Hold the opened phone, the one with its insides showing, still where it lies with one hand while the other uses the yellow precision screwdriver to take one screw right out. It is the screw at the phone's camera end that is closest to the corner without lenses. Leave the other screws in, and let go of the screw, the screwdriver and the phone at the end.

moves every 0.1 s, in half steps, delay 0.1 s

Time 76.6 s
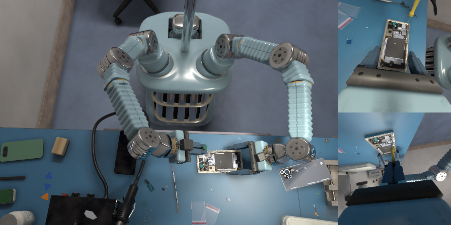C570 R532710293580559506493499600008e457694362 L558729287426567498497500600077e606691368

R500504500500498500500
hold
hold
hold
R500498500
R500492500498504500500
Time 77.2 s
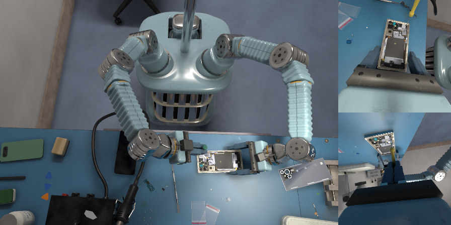C570 R532710293580559507492499600008e458695362 L558729287426567498497500600077e606691368

R500490500498516500500
R498488502500532500500
R498492500500554500500
R498496500498572500500
R496498501498584502500
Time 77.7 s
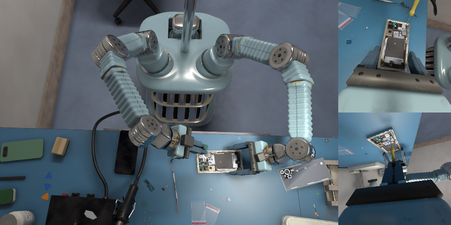C570 R533709292579560485520499598008e453687371 L558729287426567498497500600077e606691369

R494498501500590502500
R494496499500588502500
R496496501498580500500
R498494500498572500500
R498494502498570500500
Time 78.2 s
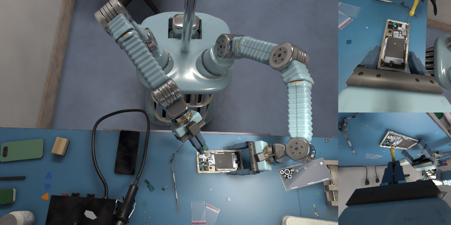C570 R532710292545560434583499556008e461671397 L558729287426567498497500600077e606691368

R496494501498576502500
R496494499498584502500
R496492499496590502500
R496490501496588501500
R496492502496584501500
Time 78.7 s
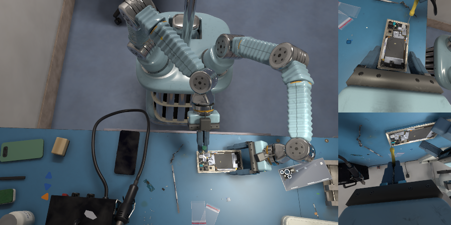C570 R531709292492560421599500489008e483670399 L558729287426567498497500600077e606691368

R496494502496568502500
R499496504498550502500
R499498504498528502500
R498502502
hold
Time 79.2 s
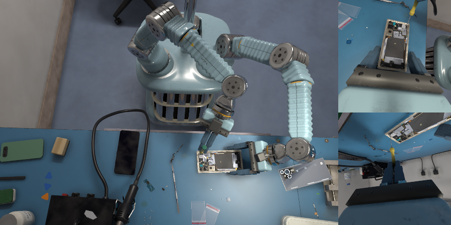C570 R531709292462559429589501454008e499675394 L558729287425567498497500600077e606691368

R498500502
hold
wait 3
R498498502
R498500502
R498500502
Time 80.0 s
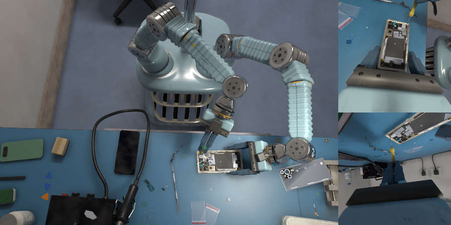C570 R531710292462559428589501454008e499675394 L558729287425567498497500600077e606691368

R498502502
hold
R498504500500494498500
R498504500502486498500
R498504500502476500500
R498504500502470500500
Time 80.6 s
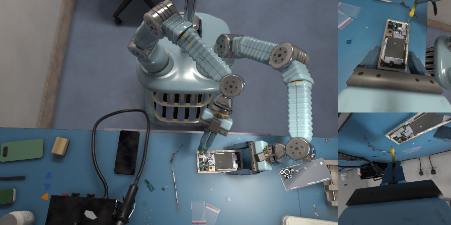C570 R531710292467559426591500459008e497674395 L558729287425567498497500600077e606691368

R498504500502468500500
R498504500502466500500
R498504500502466500500
R498504500502466500500
R500504502500466502500
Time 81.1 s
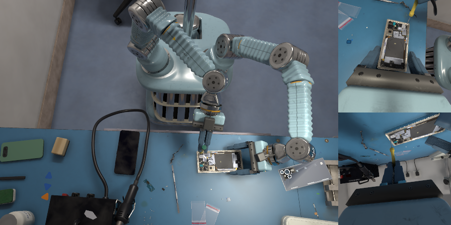C570 R531710292492559419599499490008e483670399 L558729287425567498497500600077e606691368

R500504502500466502500
R498504500502466502500
R498504500504466499500
R498504500502466500500
R500504502502466502500
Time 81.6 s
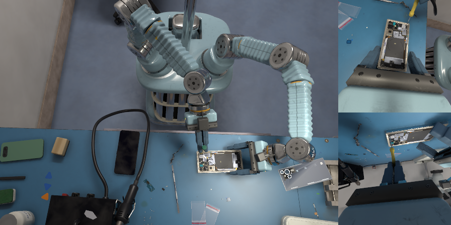C570 R531710292513559420599499516008e474669401 L558729287425567498497500600077e606691368

R500504502502466502500
R500504502500466502500
R498504502500466502500
R498504500502466502500
R498504500502466502500
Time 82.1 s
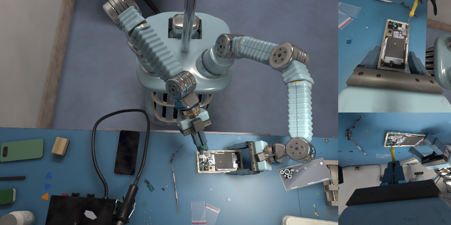C570 R532710292536559428590500544008e465669400 L558729287426567498497500600077e606691368

R498504500500466502500
R500504500500466502500
R500504500500466502500
R500504500500466502500
R498504502500466500500
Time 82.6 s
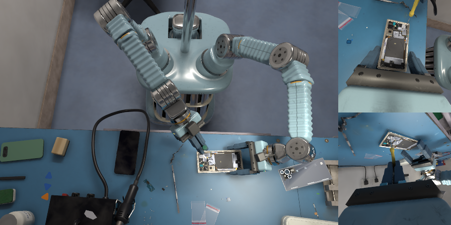C570 R532710292557559443571500571008e456673394 L558729287426567498497500600077e606691368

R500504500500466500500
R500504500500466500500
R500504500500466502500
R500504502500466500500
R500504502498466500500
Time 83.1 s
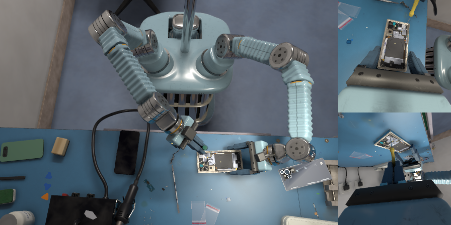C570 R532710292570559460550499587008e452677387 L558729287426567498497500600077e606691368

R500504502498466500500
R500504500500466500500
R500504500500466500500
R500504500500466500500
R502504502498466502500
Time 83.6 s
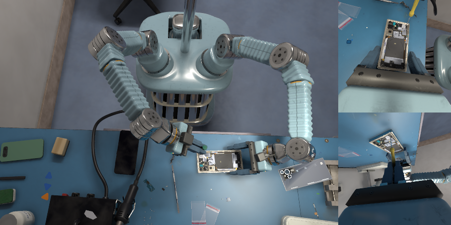C570 R532710293579559483522499597008e451684376 L558729287426567498497500600077e606691368

R502502502498466500500
R500502502498468500500
R500502502500472500500
R500504502500480500500
R500504502500488500500
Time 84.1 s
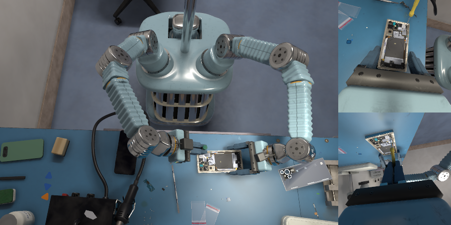C570 R532710293580559504496499600008e456693364 L558729287426567498497500600077e606691368

hold
hold
hold
R500496500
R500492500500504500500
R500490500498516500500
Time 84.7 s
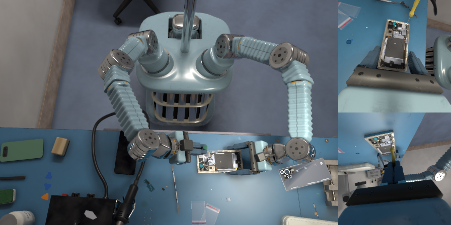C570 R532710293580559507492499600008e458695362 L558729287426567498497500600077e606691368

R498490502498532500500
R498492502498554500500
R496494501500572500500
R496496499500584502500
R496498499498588502500
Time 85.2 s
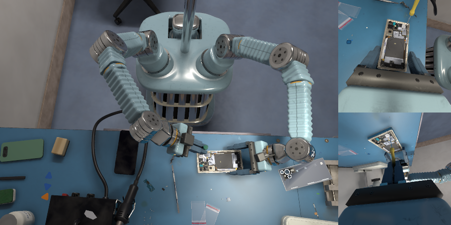C570 R533709292578559479527499596008e452684376 L558729287426567498497500600077e606691369

R496498501498588502500
R494496501498580500500
R496494501498572500500
R496494501498570500500
R498494500498574500500
